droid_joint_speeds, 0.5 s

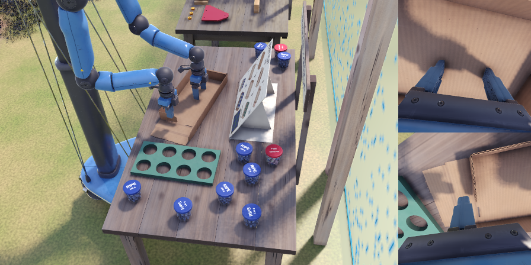R joints -7 -12 106 1 -94 27, 349 -180 77, -2 1 -100, 34 94 0, 0. L joints -22 11 68 0 -79 3, 461 57 15, 1 0 -100, 33 94 0, 76. Torso joints 815. Base. Camera 683 -1499 1304, -11 70 -71, 99 9 -7

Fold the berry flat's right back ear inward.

[0.26, 0.38, -0.34, -0.08, 0.22, -0.26, 1.00, 0.00, 0.00, 0.01, 0.00, 0.00, 0.00, 0.19, 0.000, 0.000, 0.000, 0.000]
